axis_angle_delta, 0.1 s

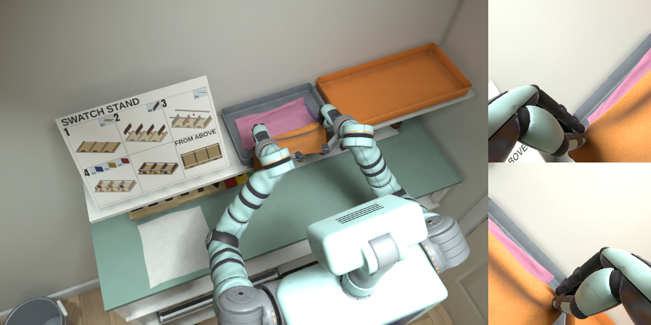R 506 -182 444, 43 0 -90, 90 0 43, 0, tips 14 28 105, 18 41 105, 4 40 106. L 509 19 443, 43 1 -90, -90 0 -43, 0, tips 13 -29 104, 18 -40 105, 4 -39 104. Base. Camera -153 259 1449, 51 -15 -85, -34 -94 -4

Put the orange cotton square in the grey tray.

right position: 1.9 0.1 0.0; rotation: -0.01 1.00 0.00 1.6; thumb: 0.0 1.4 -0.5; index: -0.1 -0.7 -0.3; middle: 0.0 -0.5 -0.3
left position: 1.9 0.1 0.0; rotation: -0.01 1.00 0.00 1.6; thumb: 0.1 -1.2 -0.4; index: -0.2 0.7 -0.3; middle: -0.1 0.1 -0.1
base: 0.0 0.0 0.0
